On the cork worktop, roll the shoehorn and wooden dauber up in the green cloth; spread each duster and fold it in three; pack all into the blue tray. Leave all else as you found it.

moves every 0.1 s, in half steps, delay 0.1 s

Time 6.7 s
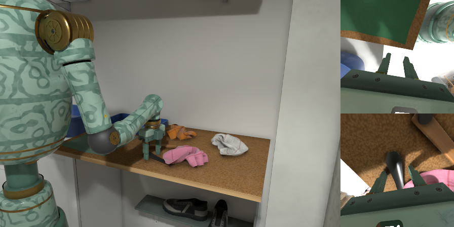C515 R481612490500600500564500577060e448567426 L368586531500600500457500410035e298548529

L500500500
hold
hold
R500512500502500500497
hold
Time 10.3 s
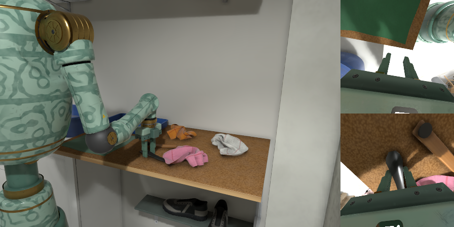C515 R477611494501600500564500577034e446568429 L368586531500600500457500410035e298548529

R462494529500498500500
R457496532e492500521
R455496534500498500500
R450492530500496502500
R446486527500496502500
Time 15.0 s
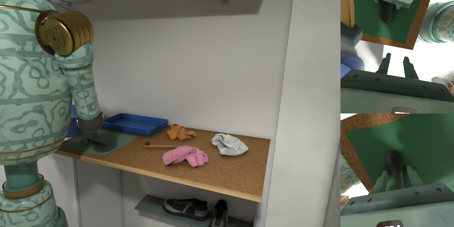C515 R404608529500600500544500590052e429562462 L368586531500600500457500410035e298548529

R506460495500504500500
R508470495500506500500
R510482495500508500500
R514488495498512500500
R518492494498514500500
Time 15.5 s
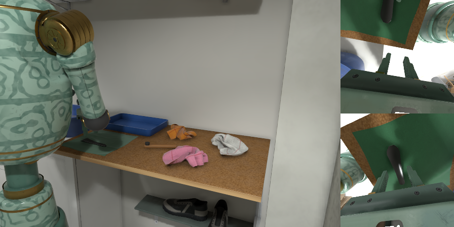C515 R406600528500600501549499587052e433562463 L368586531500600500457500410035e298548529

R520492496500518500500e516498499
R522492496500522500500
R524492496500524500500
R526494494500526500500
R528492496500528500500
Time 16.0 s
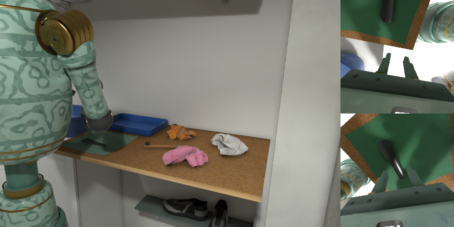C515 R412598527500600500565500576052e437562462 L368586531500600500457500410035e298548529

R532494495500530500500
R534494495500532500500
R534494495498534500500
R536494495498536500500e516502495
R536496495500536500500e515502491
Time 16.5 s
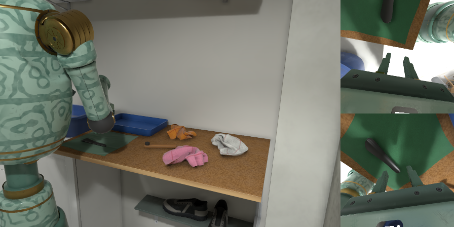C515 R421597526500600500585500553052e439563459 L368586531500600500457500410035e298548529

R538496495500536500500
R538496495500536500500
R538496495500536500500
R538496495500536498500
R538498495500536498500
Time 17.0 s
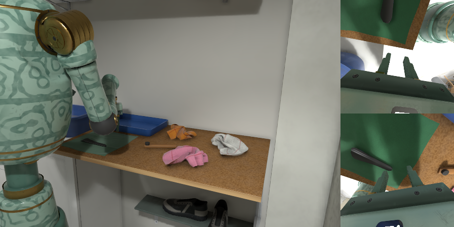C515 R432596524500600500598500521052e441563457 L368586531500600500457500410035e298548529

R538498497500534500500
R538498497500534500500e510500497
R538498495500532500500
R536498495500532500500
R534498495500530500500
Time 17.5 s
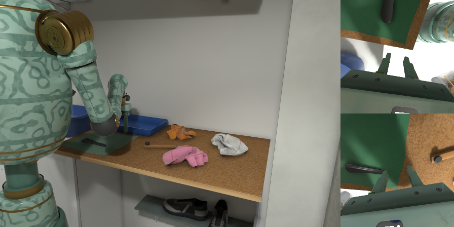C515 R442595523500600500599500489052e443564455 L368586531500600500457500410035e298548529

R532500495500528500500
R534500497500526500500
R534500497500526500500
R534500497500528500500
R534502495500530500500e504500500
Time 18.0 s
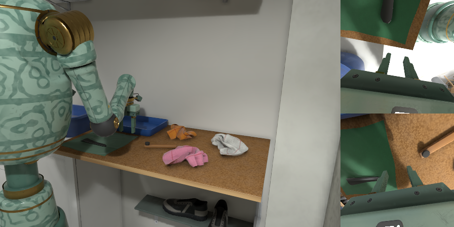C515 R451595522500600500593500463052e442564455 L368586531500600500457500410035e298548529

R536502495500530500500
R538502497500530500500
R536504497500532500500
R536504497500532498500
R538504495500532498500
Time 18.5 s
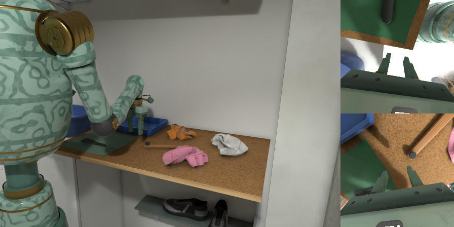C515 R461596521500600500578501438052e442564455 L368586531500600500457500410035e298548529

R538504497500534500500e501496508
R538506497500534500500
R538506497500532500500
R538506497500532500500
R536504497500532500500
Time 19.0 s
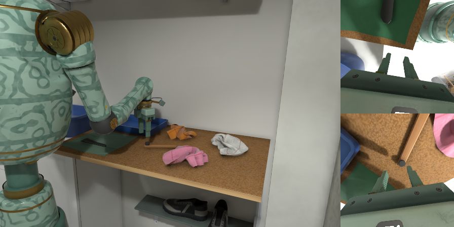C515 R471598520500600500555500417052e441563458 L368586531500600500457500410035e298548529

R536504497500532500500e484492521
R534506497500530498500
R530506497500528498500
R530504497500528500500e494492521
R530504497500526500500e488488525
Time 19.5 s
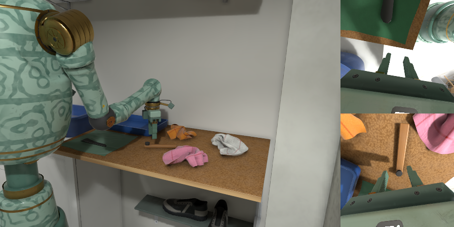C515 R480600520500600500529500404052e438561463 L368586531500600500457500410035e298548529

R528504498500522498500
R524504498500520500500
R522504498500520500500
R520504496500518500500
R516502499500514500500
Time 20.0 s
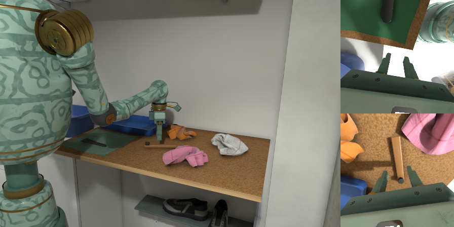C515 R487601519500600500509500400052e438558467 L368586531500600500457500410035e298548529

R512500499500510498500e495494514
R506500499e491494513
hold
R502498498500500500500
hold
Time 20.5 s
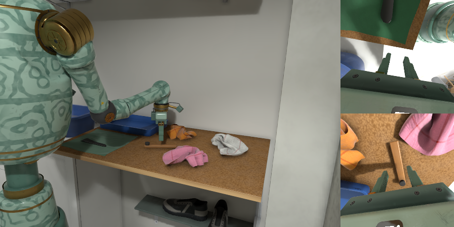C515 R489601519500600500503500400052e438557470 L368586531500600500457500410035e298548529

hold
R498510498500496500500
R498524498500494500500
R498532496500492500500e488502501
R497534494500490500500e486502501
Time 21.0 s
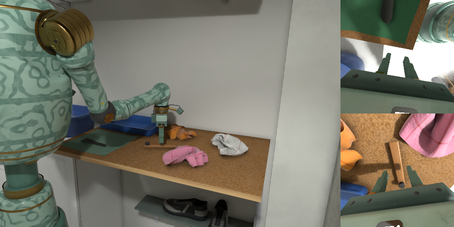C515 R489605519500600500506500400052e437557469 L368586531500600500457500410035e298548529

R498530496500490500500
R498524496500492500500
R498514498
R500504498
hold
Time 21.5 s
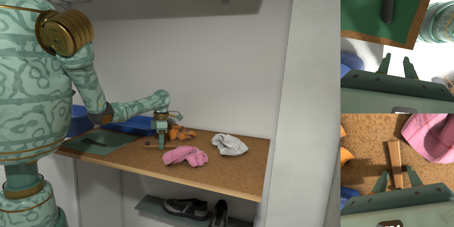C515 R489611518500600500513500401052e436558469 L368586531500600500457500410035e298548529

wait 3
R500500500500500500497
hold
R500498500500500500497
hold
R500500498502500500497
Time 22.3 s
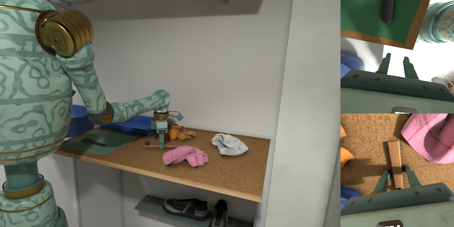C515 R489611518500600500513500401045e436558469 L368586531500600500457500410035e298548529

R500500498
R498500500500500500497
hold
R500498500500500500497
hold
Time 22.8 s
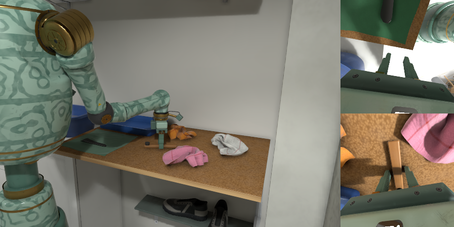C515 R489611518500600500513500401036e435558469 L368586531500600500457500410035e298548529

R500500498500500500497
hold
R500500500500500500497
hold
R500498500500500500497
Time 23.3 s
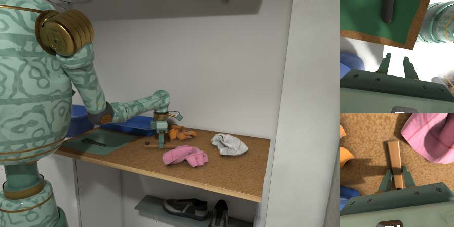C515 R489611518500600500513500401030e435558469 L368586531500600500457500410035e298548529

hold
R500498498500500500497
hold
R500500500500500500497
R500500500
R500500500500500500497
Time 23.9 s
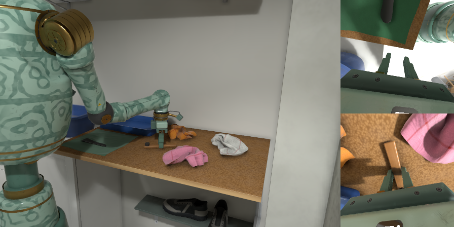C515 R489611518500600500513500401024e435558469 L368586531500600500457500410035e298548529

hold
R500500500500500500497
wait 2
R498482500500496500500
R494464501500492500500
R492454501500490498500
R490456499500488500500
R488470501500486500500
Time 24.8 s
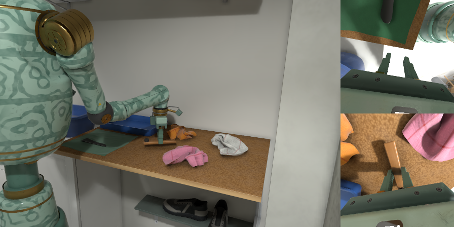C515 R488605518500600500517500401023e435558469 L368586531500600500457500410035e298548529

R486484501500484500500
R482492502500482500500
R478492502500478500500
R474492502500476500500e497506486
R470492503500474500500e504512480
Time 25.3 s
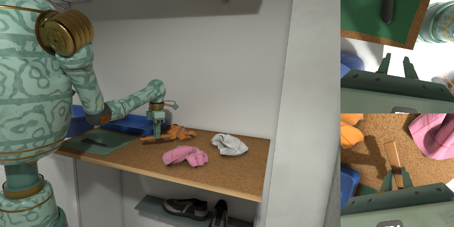C515 R484600519500600500533500406023e433559468 L368586531500600500457500410035e298548529

R466494503500472500500e510514475
R464496503500470500500e504512478
R462494503500468500500
R460494501500466500500
R458494504500464502500
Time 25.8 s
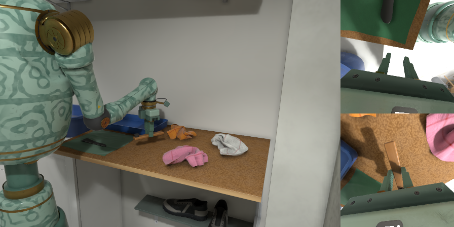C515 R475598520501600500557500418023e433561463 L368586531500600500457500410035e298548529

R458496504500464502500
R456496504500464500500
R454496504500464500500e506508481
R454496504500462500500e514508481
R456496502500462500500e507506485
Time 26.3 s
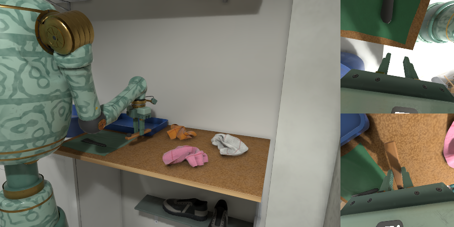C515 R462597521500600500582500442023e431563459 L368586531500600500457500410035e298548529

R456498502500464500500e499504490
R456498504500464500500
R456498504500464500500
R458498504500466500500
R460498503500468500500
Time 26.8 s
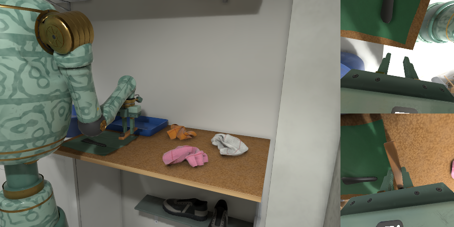C515 R451597522501600500596499474023e431564456 L368586531500600500457500410035e298548529

R462498503500470502500
R464498503500472502500e504500498
R464500503500472500500e506500499
R466500503500472500500e510500499
R466502503500470500500e508500499
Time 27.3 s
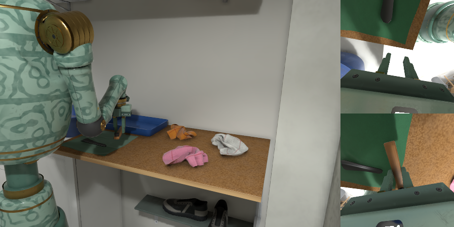C515 R440596523500600500600500502023e431565455 L368586531500600500457500410035e298548529

R466502503500470500500
R464504503500468500500
R462504505500468500500
R464504505500468502500
R464506503500466502500
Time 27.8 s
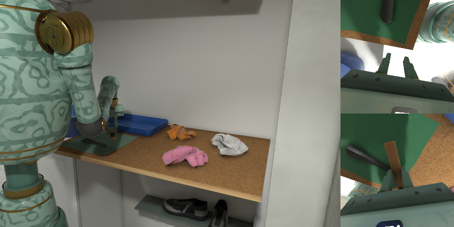C515 R431598524501600500595499531023e430565456 L368586531500600500457500410035e298548529

R464506503500464500500e496500502
R466506503500466500500e498500504
R466506505502466500500e496498504
R466506505502466500500e494498505
R468506503500468500500e503498506
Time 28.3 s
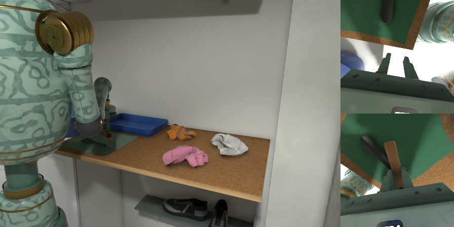C515 R421599525500600500580500560023e429564456 L368586531500600500457500410035e298548529

R470506503500468500500e505498508
R472506504500470500500
R474506502500472500500
R476506502500474500500e505498506
R478506502500478500500e506496505
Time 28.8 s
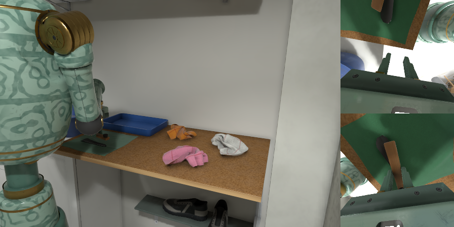C515 R413601526500600500559500580023e428564458 L368586531500600500457500410035e298548529

R482504502500480500500
R484502501500484502500
R488502501500488502500
R492500499500492500500
hold
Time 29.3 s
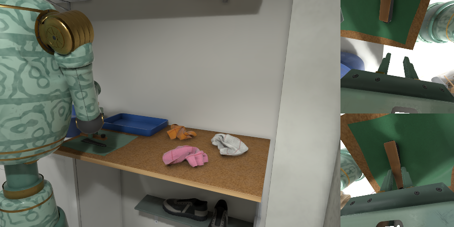C515 R409603527500600500545500590023e429563460 L368586531500600500457500410035e298548529

hold
hold
R500508500
R500514500e502502496
R500518500e506502497
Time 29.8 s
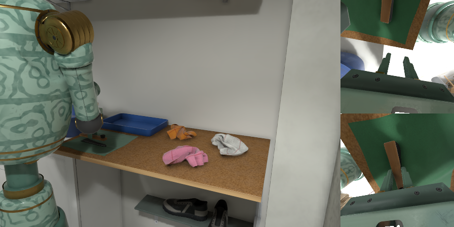C515 R408604527500600500543500590023e428563459 L368586531500600500457500410035e298548529

R502520500e504502496
R502520500e497502494
R500514500502500500500e495502494
R500508500
hold
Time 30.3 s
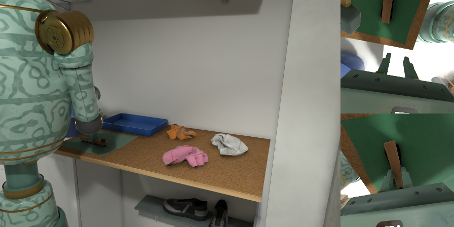C515 R408609527500600500543499590023e428564458 L368586531500600500457500410035e298548529

hold
R500500500500500500517
hold
hold
hold
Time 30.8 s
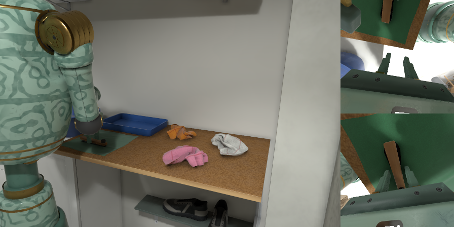C515 R408609527500600501543499590040e428564458 L368586531500600500457500410035e298548529

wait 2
R500482498 L506504495502500500505
R502464498 L513512491
R506458497 L519516486
R509464493 L521518486
R513478483 L521518486
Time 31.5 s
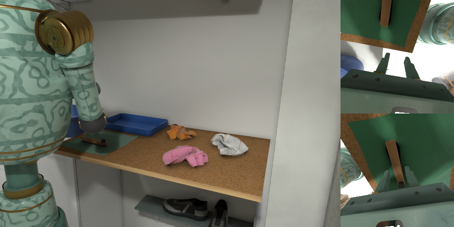C515 R409602527500600501543499590040e431563459 L371589529500600500457500410040e300550528

R517490468 L521520486
R526498450e543510464 L521520484
R533500437 L521522484
R533500435 L521524486
R527502441498500500500 L519526488
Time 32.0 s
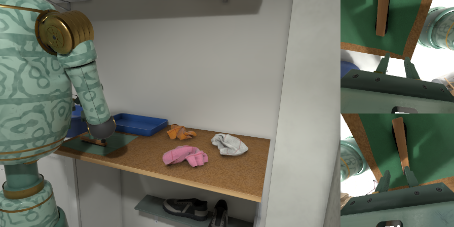C515 R416600515500600501543499590040e441565452 L376595525500600500457500410040e305554524

R522510452 L519530490
R519520462 L519534490e516520473
R514526473 L515534493
R510524481 L511528493
R505516490 L506516495
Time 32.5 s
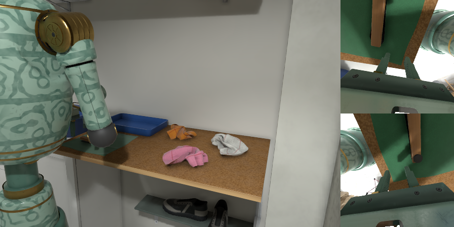C515 R421604504500600500543500590040e444567439 L381604523500600500457500410040e310559519

hold
hold
hold
R500504500 L500506500
R500510500 L500512500
R500514498 L500516500
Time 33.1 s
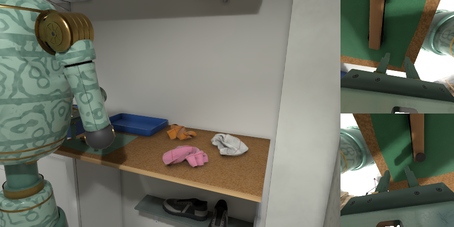C515 R421606504500600500543500590040e443568437 L382606522500600500457500410040e310560517

R500516498 L500516500
R500518500e492502495 L500518498
R498518500e494502495 L500518498
R498514500 L500514498
R500510498 L500510500
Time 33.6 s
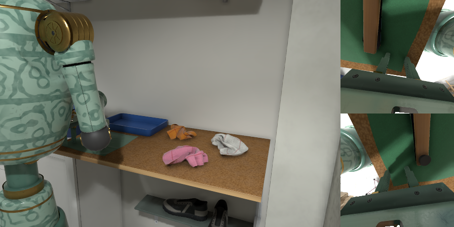C515 R421611503500600500543500590040e440569435 L382611522500600501457500410040e310560516

hold
R500502500
L500504500500500500500
hold
R500502500500500500496 L498504500500500500496
hold
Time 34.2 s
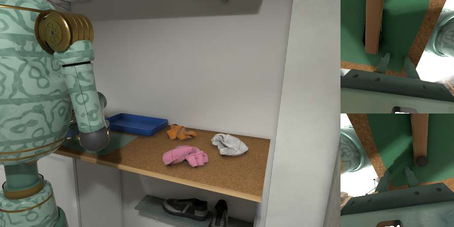C515 R421612503500600500543500590040e439569435 L382611522500600500457500410040e310560516

R502502500500500500496 L500504502500500500496
hold
R502502502500500500496 L498504502500500500496
hold
R500502500500500500496 L498504500500500500496
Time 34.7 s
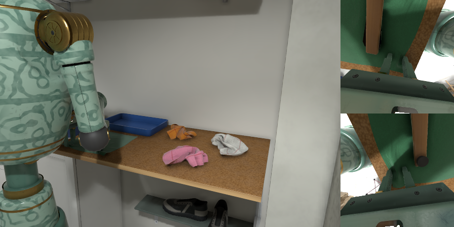C515 R421612503500600500543500590029e440569435 L382611522500600500456500410029e310560516

hold
R500502500500500500496 L498504500500500500496
hold
R502502500500500500496 L500504500500500500496
hold
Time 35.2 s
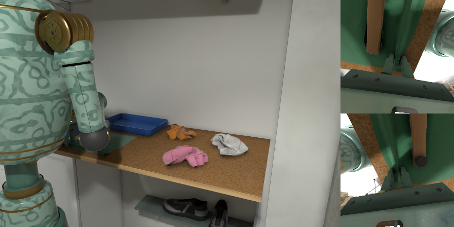C515 R421612503500600500543500590021e439569435 L382611522501600500456500410021e310560516

R500502500500500500496 L498504502500500500496
hold
R500502500500500500496 L498504502500500500496
hold
R502502500500500500497 L498504500500500502497
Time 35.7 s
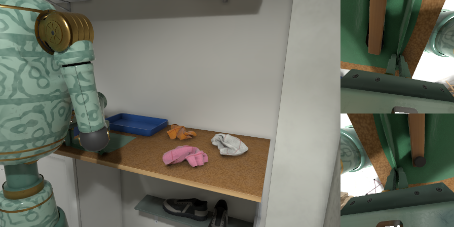C515 R421612503500600500543500590009e439569435 L382611522501600499456500410010e310560516

hold
R502502500500500498497 L500504500500500500497
hold
hold
R502502502500500500505
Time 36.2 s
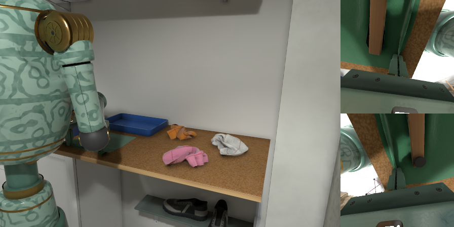C515 R421612503500600500543500590002e440569435 L382611522501600500456500410002e310560516

hold
L498504500500500500505
hold
hold
hold
